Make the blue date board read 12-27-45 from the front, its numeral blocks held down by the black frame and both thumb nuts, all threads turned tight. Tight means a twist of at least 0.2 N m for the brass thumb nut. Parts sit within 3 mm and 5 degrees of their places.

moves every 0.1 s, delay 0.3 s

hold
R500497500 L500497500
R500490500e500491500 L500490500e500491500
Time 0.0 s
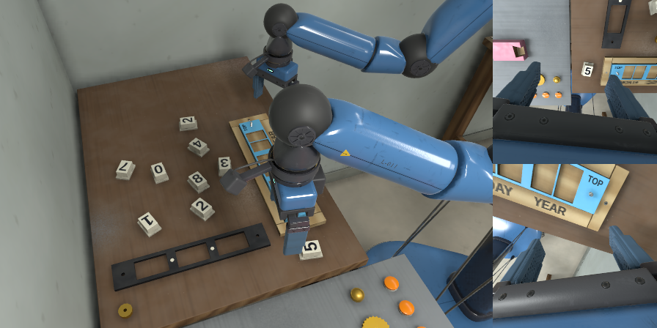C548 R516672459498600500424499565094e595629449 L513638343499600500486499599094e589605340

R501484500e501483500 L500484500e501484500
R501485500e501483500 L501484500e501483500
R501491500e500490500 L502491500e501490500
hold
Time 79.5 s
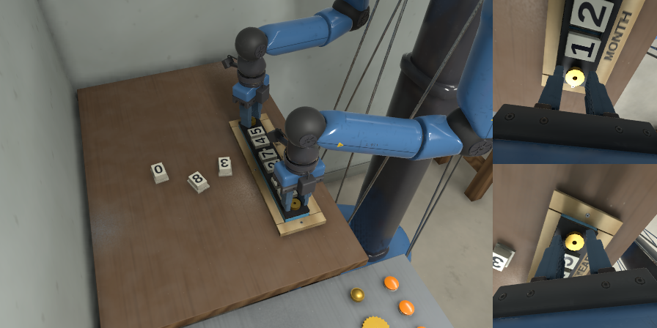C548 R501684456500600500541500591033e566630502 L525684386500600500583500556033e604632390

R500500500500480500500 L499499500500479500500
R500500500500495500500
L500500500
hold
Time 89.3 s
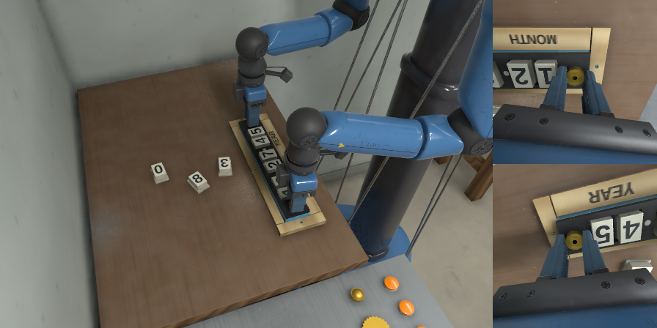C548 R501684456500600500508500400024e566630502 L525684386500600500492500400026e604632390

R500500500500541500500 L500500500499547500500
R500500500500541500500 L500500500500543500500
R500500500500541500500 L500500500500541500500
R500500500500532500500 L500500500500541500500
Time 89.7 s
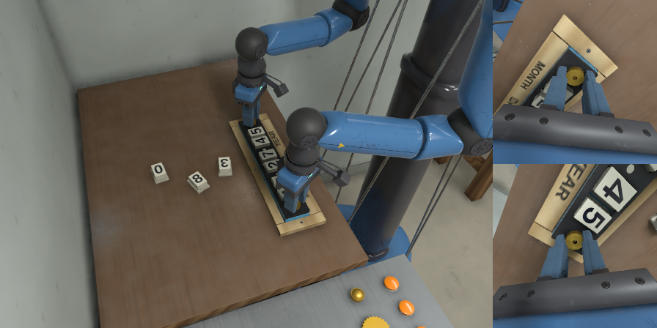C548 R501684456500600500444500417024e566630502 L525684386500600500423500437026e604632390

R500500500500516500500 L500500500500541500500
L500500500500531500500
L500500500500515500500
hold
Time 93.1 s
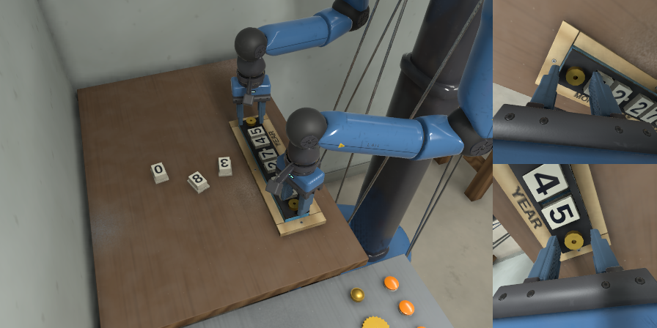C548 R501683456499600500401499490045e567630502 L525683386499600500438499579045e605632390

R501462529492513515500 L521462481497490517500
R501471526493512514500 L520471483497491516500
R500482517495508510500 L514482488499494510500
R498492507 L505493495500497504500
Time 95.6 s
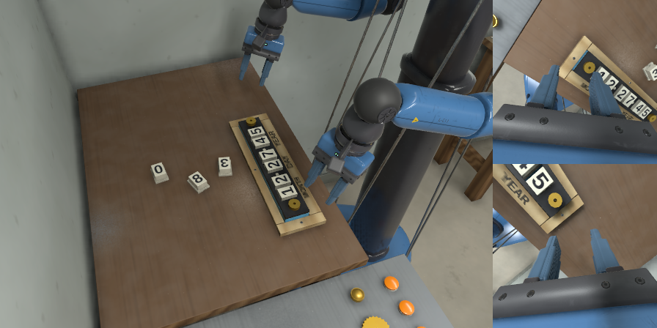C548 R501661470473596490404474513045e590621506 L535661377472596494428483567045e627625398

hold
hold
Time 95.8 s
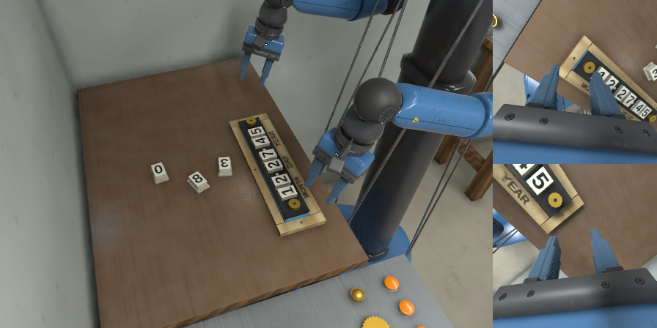C548 R501661470473596490404474513045e590621506 L535661377472596494428483567045e627625398

hold
hold
R500500500
hold
hold
R500500500
done
